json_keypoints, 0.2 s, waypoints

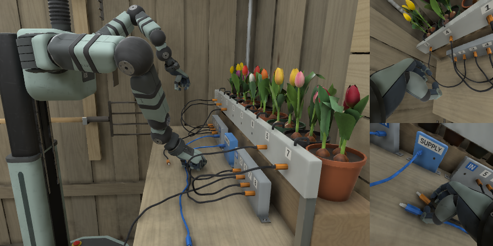R 507 -107 799, 8 41 -91, 98 -18 0, 13, tips 13 21 91, 14 57 92, 5 36 62, -8 34 55. L 483 261 1031, 0 0 -100, -77 -64 0, 12, tips 14 -22 90, 14 -57 91, 6 -37 63, -8 -34 55. Base. Camera 429 -961 1198, 5 96 -26, 100 -6 -1
{"right": {"points": [497.6, -156.5, 907.9, 490.9, -104.2, 798.8, 523.6, -110.2, 799.0], "thumb": [13.5, 20.6, 90.8], "index": [14.4, 56.7, 91.7], "middle": [5.2, 36.3, 62.3], "ring": [-8.5, 33.7, 55.4]}, "left": {"points": [483.3, 261.1, 1151.2, 471.2, 250.6, 1031.2, 495.8, 271.2, 1031.2], "thumb": [13.9, -22.3, 90.3], "index": [14.2, -57.2, 91.3], "middle": [5.6, -36.7, 62.7], "ring": [-8.3, -33.5, 55.1]}, "base": [0.0, 0.0, 0.000]}

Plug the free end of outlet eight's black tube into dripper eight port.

{"right": {"points": [492.5, -150.7, 905.6, 489.6, -98.9, 796.1, 521.9, -107.6, 796.3], "thumb": [12.8, 19.9, 91.4], "index": [14.3, 56.4, 91.7], "middle": [5.2, 36.3, 62.5], "ring": [-8.5, 33.7, 54.9]}, "left": {"points": [483.6, 261.5, 1150.9, 471.5, 250.8, 1031.0, 496.1, 271.5, 1030.9], "thumb": [13.8, -22.4, 90.3], "index": [14.5, -57.7, 91.3], "middle": [5.6, -36.7, 62.8], "ring": [-8.3, -33.8, 55.0]}, "base": [0.1, 0.1, 0.000]}
